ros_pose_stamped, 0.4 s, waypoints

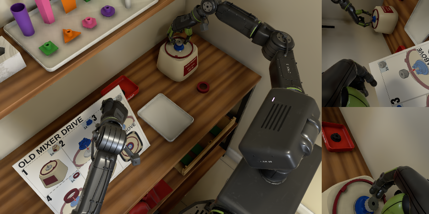R 587 -433 166, 1 0 -100, 86 50 1, 34, tips 15 22 124, 23 71 125, 6 71 126, -10 40 66, -21 39 59. L 512 93 294, 69 5 -72, -8 100 0, 30, tips 15 -15 124, 15 -78 126, 7 -43 74, -10 -40 66, -21 -39 60. Base. Camera 75 409 1144, 32 -45 -84, -80 -60 1
right_pose: {position: {x: 0.5865, y: -0.4334, z: 0.1659}, orientation: {x: 0.499, y: 0.867, z: 0.004, w: 0.003}}
right_gripper: {position: 0.0337}
right_thumb: {thumb_x: 0.0149, thumb_y: 0.0224, thumb_z: 0.1240}
right_index: {index_x: 0.0235, index_y: 0.0711, index_z: 0.1253}
right_middle: {middle_x: 0.0062, middle_y: 0.0712, middle_z: 0.1255}
right_ring: {ring_x: -0.0100, ring_y: 0.0404, ring_z: 0.0659}
right_little: {little_x: -0.0214, little_y: 0.0394, little_z: 0.0591}
left_pose: {position: {x: 0.5124, y: 0.0927, z: 0.2943}, orientation: {x: -0.038, y: 0.928, z: 0.015, w: 0.371}}
left_gripper: {position: 0.0305}
left_thumb: {thumb_x: 0.0149, thumb_y: -0.0152, thumb_z: 0.1240}
left_index: {index_x: 0.0146, index_y: -0.0781, index_z: 0.1255}
left_middle: {middle_x: 0.0067, middle_y: -0.0432, middle_z: 0.0739}
left_ring: {ring_x: -0.0097, ring_y: -0.0405, ring_z: 0.0664}
left_little: {little_x: -0.0215, little_y: -0.0393, little_z: 0.0598}
base: {forward: 0.0000, left: 0.0000, turn_left: 0.000}

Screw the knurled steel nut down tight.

right_pose: {position: {x: 0.5876, y: -0.4323, z: 0.1646}, orientation: {x: 0.306, y: 0.952, z: 0.004, w: 0.002}}
right_gripper: {position: 0.0343}
right_thumb: {thumb_x: 0.0153, thumb_y: 0.0228, thumb_z: 0.1240}
right_index: {index_x: 0.0236, index_y: 0.0715, index_z: 0.1253}
right_middle: {middle_x: 0.0062, middle_y: 0.0711, middle_z: 0.1256}
right_ring: {ring_x: -0.0100, ring_y: 0.0404, ring_z: 0.0662}
right_little: {little_x: -0.0206, little_y: 0.0396, little_z: 0.0593}
left_pose: {position: {x: 0.5131, y: 0.0933, z: 0.2940}, orientation: {x: -0.038, y: 0.928, z: 0.014, w: 0.371}}
left_gripper: {position: 0.0304}
left_index: {index_x: 0.0146, index_y: -0.0781, index_z: 0.1256}
left_middle: {middle_x: 0.0067, middle_y: -0.0432, middle_z: 0.0740}
left_ring: {ring_x: -0.0097, ring_y: -0.0406, ring_z: 0.0664}
left_little: {little_x: -0.0213, little_y: -0.0391, little_z: 0.0592}
